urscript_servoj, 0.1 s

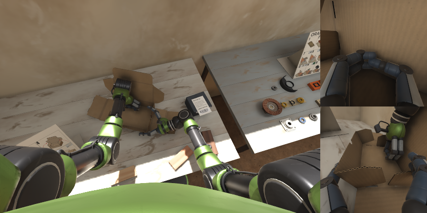R joints -16 -1 72 69 -89 -23, 411 94 63, 33 91 -24, 93 -27 24, 126, tips 0 -79 141, 12 81 141, -12 86 138. L joints -3 13 71 -13 -85 -98, 514 162 0, -14 -44 -89, 15 88 -46, 0, tips 0 -1 124, 12 -3 128, -12 -4 127. Torso joints 737. Base. Camera 88 0 902, 44 1 -90, 2 -100 0
servoj([-0.2760, -0.0233, 1.2494, 1.2110, -1.5486, -0.3930]) # right
rq_move(0) # right
set_thumb([0.000, -0.079, 0.141]) # right
set_index([0.012, 0.081, 0.141]) # right
set_middle([-0.012, 0.086, 0.138]) # right
servoj([-0.0460, 0.2246, 1.2408, -0.2255, -1.4885, -1.7101]) # left
rq_move(255) # left
set_thumb([0.000, -0.001, 0.124]) # left
set_index([0.012, -0.003, 0.128]) # left
set_middle([-0.012, -0.004, 0.127]) # left
set_torso([0.737])
set_base([0.000, 0.000, 0.0000])

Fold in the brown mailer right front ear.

servoj([-0.2657, 0.0018, 1.2006, 1.2246, -1.5677, -0.3894]) # right
set_thumb([0.000, -0.082, 0.142]) # right
set_index([0.012, 0.082, 0.142]) # right
set_middle([-0.012, 0.079, 0.143]) # right
servoj([-0.0420, 0.2362, 1.1958, -0.2220, -1.4720, -1.7102]) # left
set_thumb([0.000, -0.002, 0.124]) # left
set_index([0.012, 0.002, 0.127]) # left
set_middle([-0.012, 0.002, 0.127]) # left
set_torso([0.736])
set_base([0.000, 0.000, 0.0001])
